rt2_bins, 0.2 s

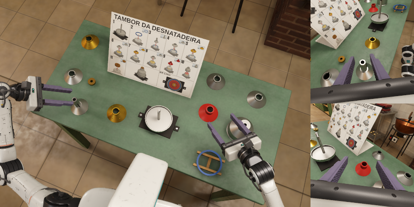R 488 -231 169, 72 48 -49, 55 -83 0, 88. L 470 399 130, 31 -71 -63, -91 -41 1, 48. Camera 118 -45 1210, 35 7 -93, 21 -98 0

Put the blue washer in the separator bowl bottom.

0 89 126 125 117 139 167 140 129 130 122 128 128 128 160
